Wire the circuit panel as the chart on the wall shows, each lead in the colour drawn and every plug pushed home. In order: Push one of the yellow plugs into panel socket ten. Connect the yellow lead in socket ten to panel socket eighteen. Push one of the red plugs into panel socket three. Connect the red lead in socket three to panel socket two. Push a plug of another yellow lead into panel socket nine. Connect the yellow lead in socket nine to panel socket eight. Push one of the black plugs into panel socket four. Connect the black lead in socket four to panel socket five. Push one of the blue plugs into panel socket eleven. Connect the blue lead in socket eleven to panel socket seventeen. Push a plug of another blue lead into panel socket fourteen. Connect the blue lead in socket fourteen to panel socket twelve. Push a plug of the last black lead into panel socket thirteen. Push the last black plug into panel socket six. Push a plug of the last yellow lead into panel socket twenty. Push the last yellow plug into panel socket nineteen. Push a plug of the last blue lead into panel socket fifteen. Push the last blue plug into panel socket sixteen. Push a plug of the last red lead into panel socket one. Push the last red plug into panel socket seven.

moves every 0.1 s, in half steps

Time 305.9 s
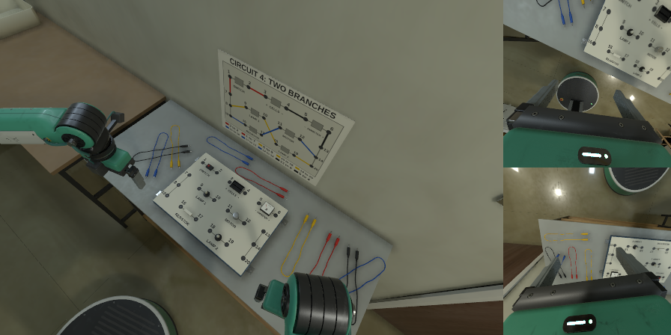C558 R525644254499600500408499538110e508607164 L420653333500600499592500461110e327612336

R498498498 L498498498
R496492498 L498492498
R496478498e500478504 L496480500e504484500
R496460498e500460504 L496462500e502466500
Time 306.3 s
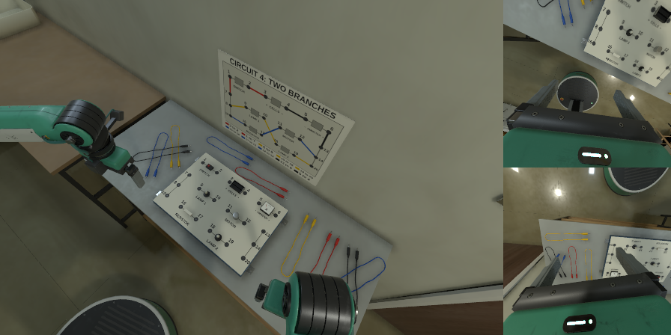C558 R525642254499600500408499538110e508606164 L420650334500600499592500461110e327611335

R496448498e500450504 L496450498e504454500
R496446498e498450506 L496446498e504454498
R498452498e498454506 L498452498e504460498
R498458498e500458504 L498458498e504464500
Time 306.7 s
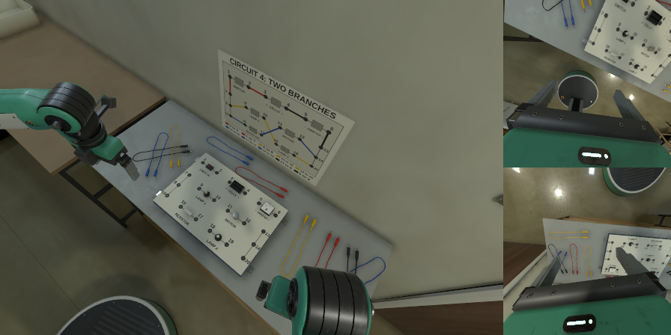C558 R525631254499600500408499538110e508596164 L420640333500600499592500461110e327601335

R498470498e504464502 L498472498e502468504
hold
L496498500
hold
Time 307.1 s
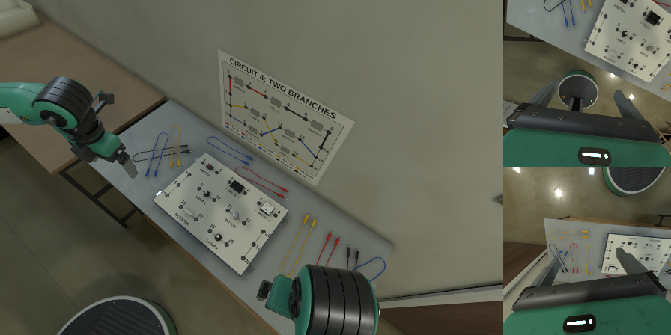C558 R525629254499600500408499538110e508592164 L420638333500600499592500461110e327597336

hold
hold
B501500499
B507497495
B517493488
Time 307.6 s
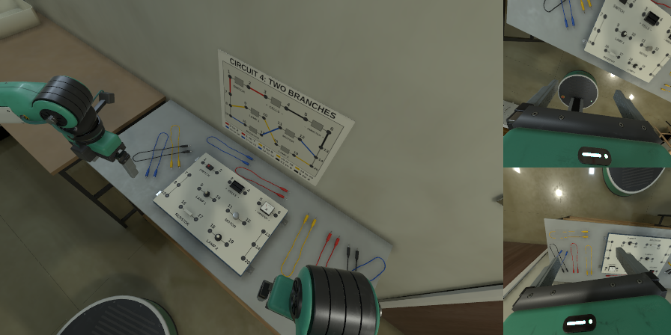C558 R526628254499600500408499539110e509591164 L420637334500600500592500461110e328596337

B529488481
B539484474
B546480469
B551478465
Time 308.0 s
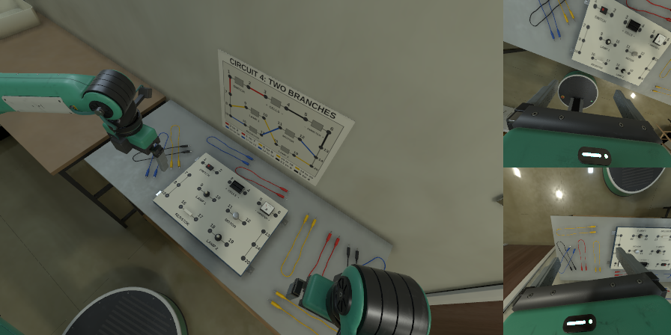C558 R541629254499600500411499545110e517591165 L442638341500600499589500454110e350597350

B554477462
B555477462
B554477463
B549478466
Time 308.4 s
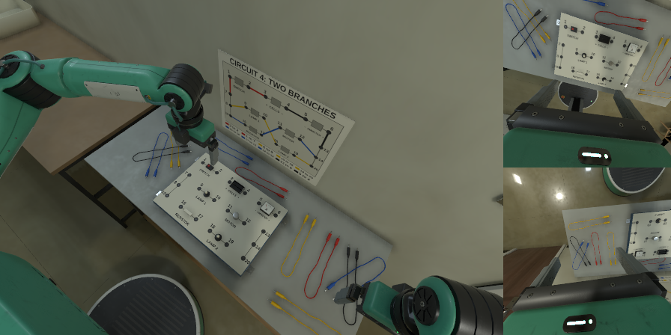C558 R564629250499600500416499555110e530592164 L475637348500600499583500445110e384596367

B544481469
R494496496 B536485475
B526490482
B514494490
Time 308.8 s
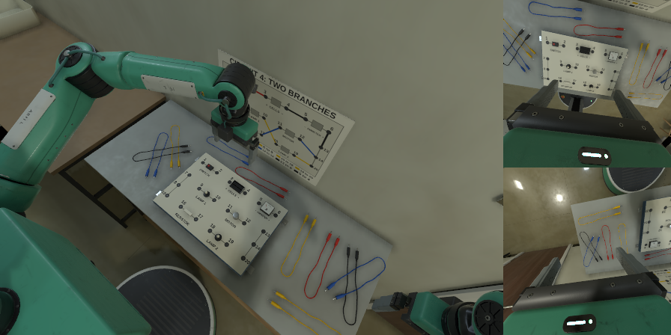C558 R579629246499600501421499561110e539592163 L498638350499600499579500439110e407596376

hold
hold
hold
hold
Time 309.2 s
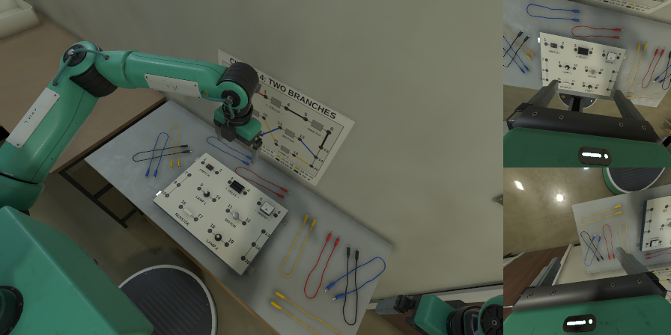C558 R579628245499600501421499561110e539591163 L498637349500600500579500438110e410596377

hold
R495516522502498500500
R487532544506494496500 L494496498
R482550567514480492500
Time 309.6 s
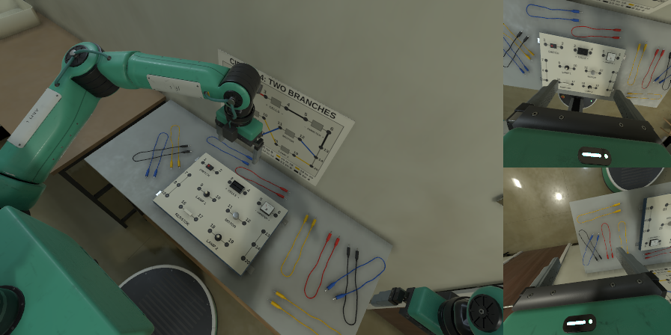C558 R579632250500600502420499560110e541591165 L499637350500600500579500438110e410596377

R481560579524468485500
R483560579531460481500
R484552573535458477460
R484544565539458473460
